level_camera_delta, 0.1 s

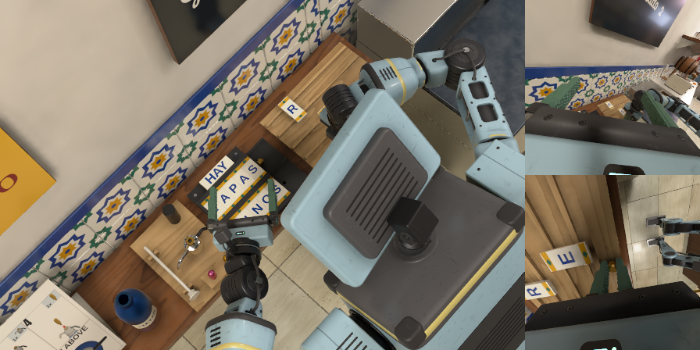R -9 1860 804, 1 100 0, 73 -1 -69, 14. L -217 1482 540, -5 12 99, 99 -10 6, 110. Base. Camera 1887, -11 93 36, 99 12 0

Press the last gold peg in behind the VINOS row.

R500494500500500500486 L500500500 B500500500
